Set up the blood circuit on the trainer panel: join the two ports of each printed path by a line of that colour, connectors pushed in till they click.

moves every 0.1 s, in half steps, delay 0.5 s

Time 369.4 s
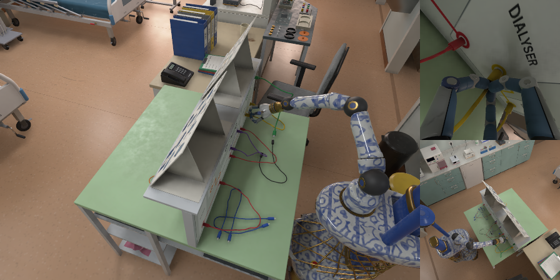C549 R559775536428563529504462592002t500490632i505503627m491507633e664703474

R471498506
R467498508
R496502500
hold
hold
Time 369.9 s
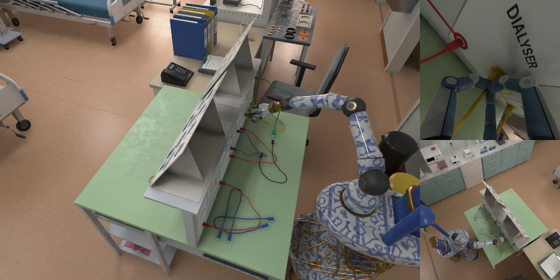C549 R557776537428564529504462592002t500490632i505503626m491506633e662704475

R491500499
hold
hold
R494498499t500513491i494496496m518488485
R498498496t500505495i500499500m509493492
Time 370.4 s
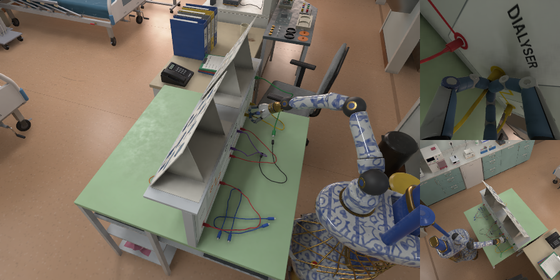C549 R557776536428563529504462592002t500490632i505503627m491507633e663704475

R502498497t500495499i508504504m497500498
R506498494t500491500i511506505m492503499
R510498492t500490501i510506505m491503500
R514494492500498500500t500493501i507504503m491502500
R521490492498494499500t500498500m496501500
R531488491498490496500m499500500
R548484487498480492500m501500500
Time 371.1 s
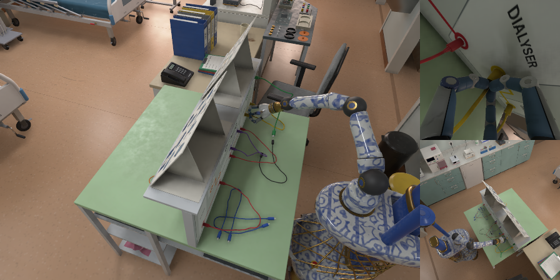C549 R558775536428563529504462592006t500489632i508505629m491508632e664703474

R562486481496468488500
R567494482496458484500m501500500
R562504486497452482500
R553510490498450480500
R544510493501448479500
